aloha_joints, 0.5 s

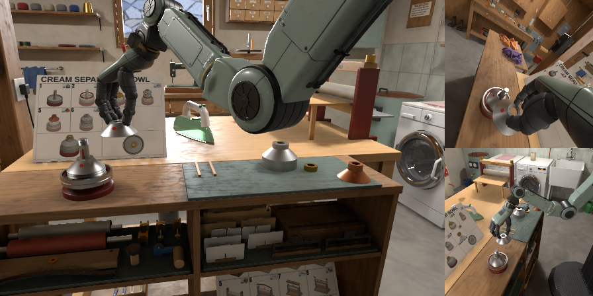R joints -4 30 92 17 -89 -25, 713 123 1050, -1 -1 -100, 83 55 -2, 33, tips 29 37 150, 31 87 151, 5 91 150, -16 92 146. Torso joints 755. Camera -19 345 1199, 77 -56 -30, -58 -81 2
[-0.076, 0.519, 1.603, 0.291, -1.556, -0.432, 0.29, 0.029, 0.037, 0.150, 0.031, 0.087, 0.151, 0.005, 0.091, 0.150, -0.016, 0.092, 0.146, 0.755]

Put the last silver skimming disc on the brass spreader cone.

[-0.168, 0.644, 1.318, 0.320, -1.402, -0.509, 0.16, 0.030, 0.048, 0.147, 0.030, 0.077, 0.149, 0.005, 0.091, 0.150, -0.016, 0.091, 0.146, 0.755]
